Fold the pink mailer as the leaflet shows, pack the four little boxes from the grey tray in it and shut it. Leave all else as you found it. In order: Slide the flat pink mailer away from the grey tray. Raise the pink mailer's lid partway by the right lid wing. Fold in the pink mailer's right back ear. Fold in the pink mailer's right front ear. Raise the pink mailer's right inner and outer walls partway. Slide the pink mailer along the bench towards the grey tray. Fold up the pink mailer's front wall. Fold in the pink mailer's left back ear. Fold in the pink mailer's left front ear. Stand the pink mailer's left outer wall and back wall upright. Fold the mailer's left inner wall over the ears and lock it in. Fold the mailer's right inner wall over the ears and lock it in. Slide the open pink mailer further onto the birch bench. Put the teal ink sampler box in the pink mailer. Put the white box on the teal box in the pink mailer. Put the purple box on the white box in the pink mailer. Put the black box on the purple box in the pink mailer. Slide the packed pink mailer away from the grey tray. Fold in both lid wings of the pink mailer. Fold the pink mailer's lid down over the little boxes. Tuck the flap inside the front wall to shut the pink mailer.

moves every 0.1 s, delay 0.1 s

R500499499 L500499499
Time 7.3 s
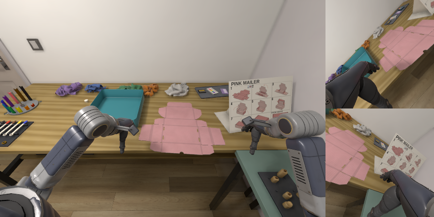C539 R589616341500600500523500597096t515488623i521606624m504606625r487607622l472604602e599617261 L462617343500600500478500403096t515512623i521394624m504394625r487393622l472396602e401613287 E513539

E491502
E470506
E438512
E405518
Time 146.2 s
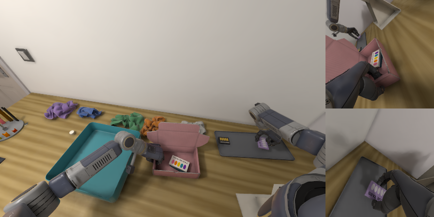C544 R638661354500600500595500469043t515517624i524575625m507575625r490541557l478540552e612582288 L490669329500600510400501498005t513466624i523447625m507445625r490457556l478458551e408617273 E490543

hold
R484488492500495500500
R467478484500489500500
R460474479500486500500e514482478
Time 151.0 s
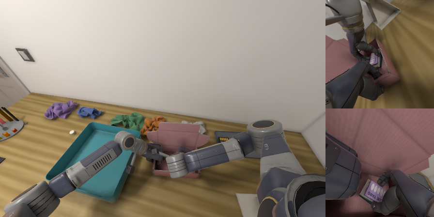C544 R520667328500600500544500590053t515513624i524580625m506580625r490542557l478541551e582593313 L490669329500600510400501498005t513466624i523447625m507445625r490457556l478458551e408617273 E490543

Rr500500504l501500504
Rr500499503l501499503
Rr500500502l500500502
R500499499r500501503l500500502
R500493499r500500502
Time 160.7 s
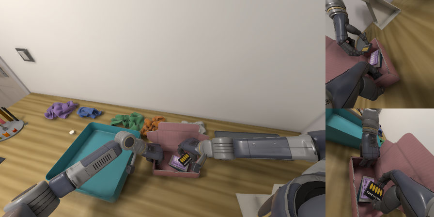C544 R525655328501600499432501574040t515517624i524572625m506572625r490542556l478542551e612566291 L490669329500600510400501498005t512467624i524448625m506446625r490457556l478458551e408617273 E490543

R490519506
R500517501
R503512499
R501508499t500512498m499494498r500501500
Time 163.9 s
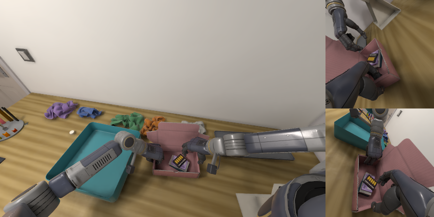C544 R534650325500600501422500562055t514512624i524581625m507582625r490540566l479539559e611549290 L490669329500599510400500498005t512467624i523448625m507446626r490457556l478458551e408617273 E490543

hold
hold
hold
Re501505499
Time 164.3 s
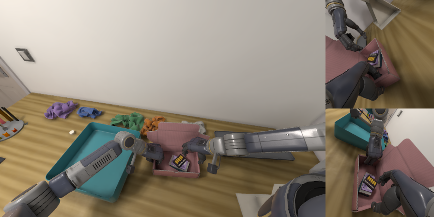C544 R534650325500600500421500562055t514512624i524581625m507582625r490540566l479539559e611549290 L490669329500600510400501498005t512467624i523448625m507446626r490457556l478458551e408617273 E490543

Re505509495
Re506512493
Re505510494
R499500498
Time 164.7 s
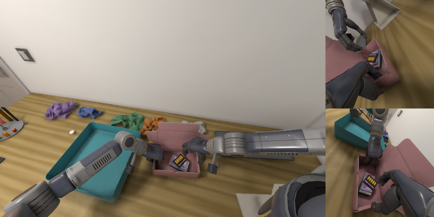C544 R534650325500600500422500562055t514512624i524581625m507582625r490540566l479539559e613552288 L490669329500600510400501498005t512467624i523447625m507446626r490457556l478458551e408616273 E490543

hold
hold
hold
B496503499
B487508497
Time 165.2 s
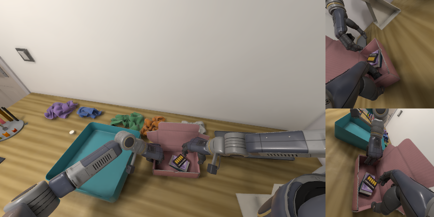C544 R534650325500600500421500562055t514512624i524581625m507582625r490540566l479539559e614553287 L490669329500600510400501498005t512467624i523447625m507446626r490457556l478458551e408617273 E490543

B477515494
B467521491
B459526489
B453530488
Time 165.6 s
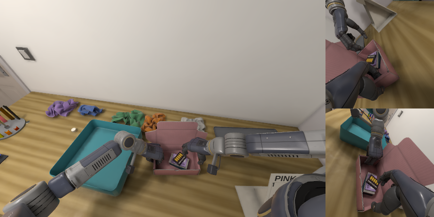C544 R533650323500600500421500562055t514512624i524581625m507582625r490540566l479539559e613554281 L489669328500600510400500498005t512467624i523447625m507446625r490457556l478458551e406616269 E490543

B450533486
B447535485
B446535485
B447534486
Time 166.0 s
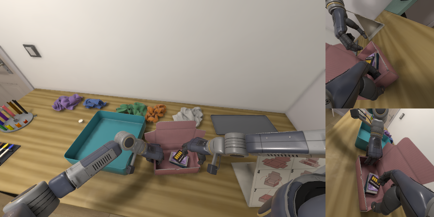C544 R533650324500600500421500562055t514512624i524581625m507582625r490540566l479539559e614554287 L490669328500600510400501498005t513467624i523447626m507447625r490457556l478458551e408617273 E490543

B450532486
B454530488
B460526489
B469520491
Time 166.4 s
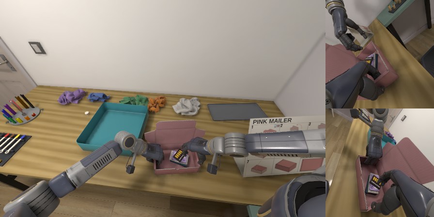C543 R534650325500600500421500562055t514512624i524581625m507582625r490540566l479539559e613554285 L490669329500599510400501498005t513467624i523446626m507447625r490457556l478458551e407617272 E490543

B478514494
B487508497
Lt499490497i499506497m500503498
hold
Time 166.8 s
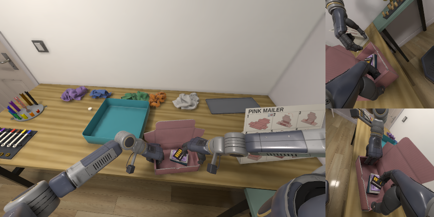C543 R534650325500600500421500562055t514512624i524581625m507582625r490540566l479539559e614554288 L490669330501599510400501498005t513467624i523446626m507447625r490457556l478458551e409617274 E490543

hold
hold
hold
hold
